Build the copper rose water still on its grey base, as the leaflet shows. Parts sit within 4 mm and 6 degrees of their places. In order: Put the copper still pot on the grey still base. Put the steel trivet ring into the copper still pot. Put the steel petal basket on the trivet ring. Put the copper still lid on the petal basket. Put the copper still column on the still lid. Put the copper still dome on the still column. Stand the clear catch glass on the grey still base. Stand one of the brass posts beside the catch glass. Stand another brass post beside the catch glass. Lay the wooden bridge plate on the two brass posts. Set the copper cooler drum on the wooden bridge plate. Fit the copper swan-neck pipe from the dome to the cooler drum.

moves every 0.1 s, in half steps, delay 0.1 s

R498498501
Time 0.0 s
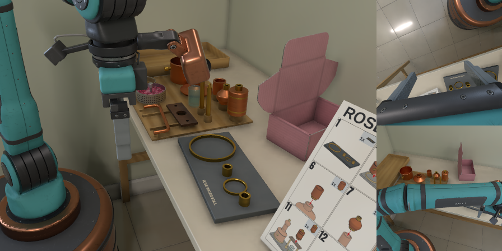C530 R473579376500600500476500597110

E494510
E478534
E455567
E433600
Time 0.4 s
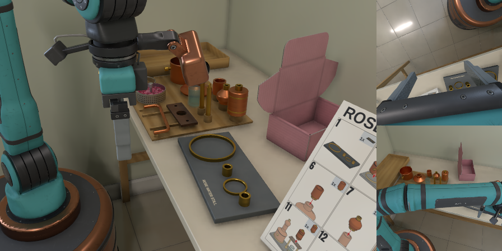C530 R473579376500600500476500597110

E419622
E415628
E423616
E441589
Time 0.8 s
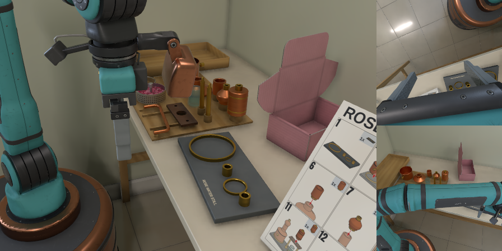C530 R473579376500600500476500597110

hold
hold
hold
hold
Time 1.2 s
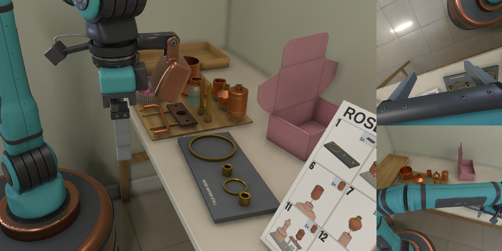C530 R473579376500600500476500597110

hold
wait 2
R501500529500500500460
R508504562500498500460
R513506600500498500460
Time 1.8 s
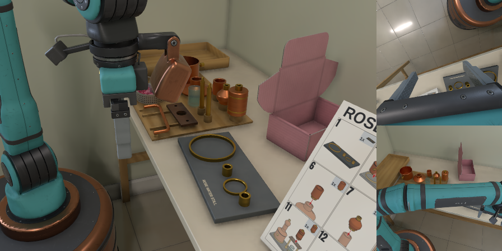C530 R473579376500600500476500597105

R517510624500496500460
R519512637500496498462
R519514643
R520514646
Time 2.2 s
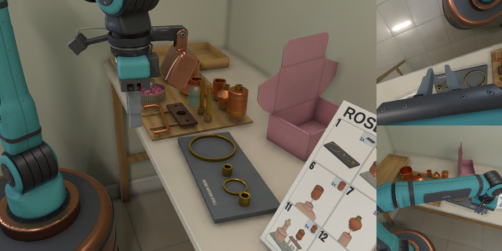C530 R477581396500600500474500597026

R520514648500498500500
R520514648500496500500
R520514648
R519514647502496499500
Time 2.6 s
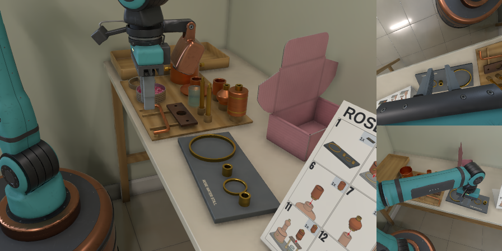C530 R480584419500600499473501596026

R520516647
R520516647502496499500
R521516648
R520516648
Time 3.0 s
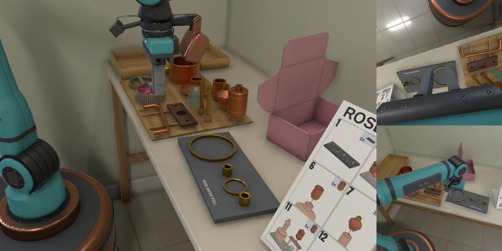C530 R484586441500600499471500596026

R520516646502496499500
R520516646
R521516647
R522516648502496501500
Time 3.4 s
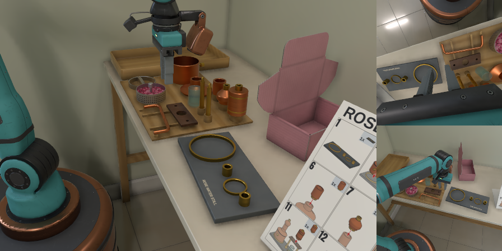C530 R487589464500600500469500595026

R521516648
R521518648
R520518646501496498500
R522518647
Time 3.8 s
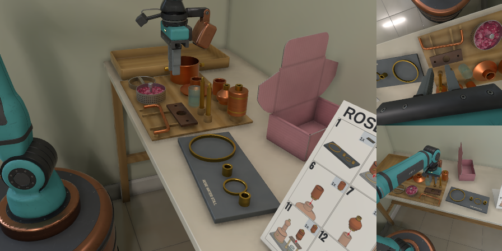C530 R491592487500600499468500595026

R521518647503496499500
R522520648
R522522646502498501500
R522524646502496501500
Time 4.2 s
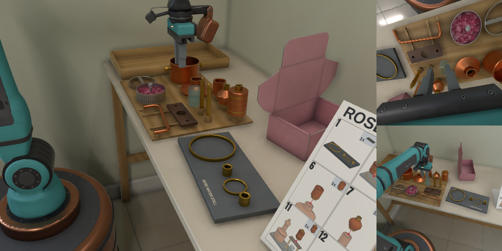C530 R494595510500600499466501594026

R521524646
R521526646503496499500
R520528644
R520534643
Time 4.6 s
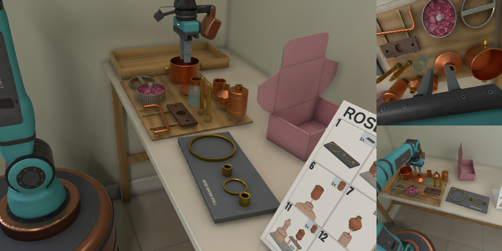C530 R498600533500600499464501593026

R522538637502498501500
R518546614502496501500
R514546585
R506534550
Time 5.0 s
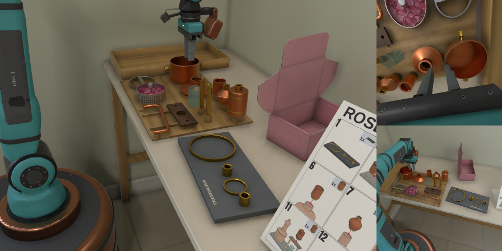C530 R501606553500600499463500593026

hold
hold
hold
hold
hold
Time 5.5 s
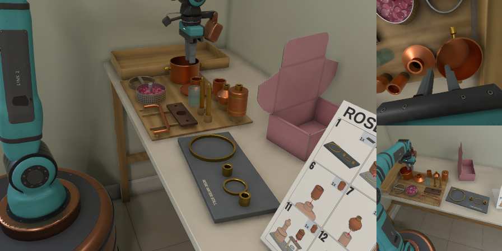C530 R501609557500600500462500593026

hold
R499496497
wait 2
R497516492500502500500
R496538490500504500500
R496554490
R497554492
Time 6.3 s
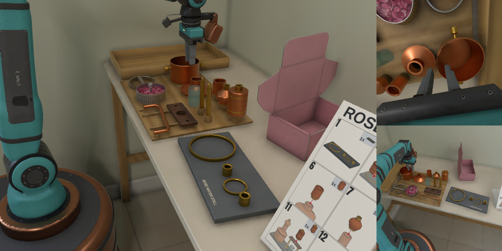C530 R501612557500600500463500593026

R498540495
hold
hold
R498500499500500500474
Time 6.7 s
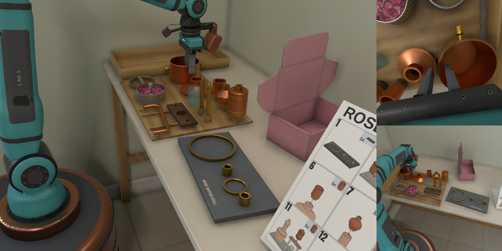C530 R501619556500600500464500593026

hold
hold
hold
R499494497
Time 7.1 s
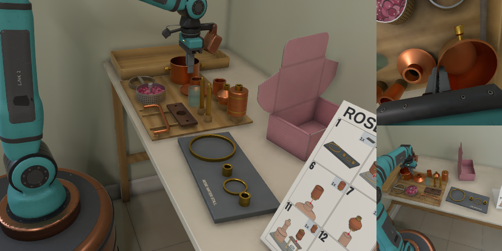C530 R501619556500600500464500593003

R499478497
R499460497
R498446499
R498444499
R498458499
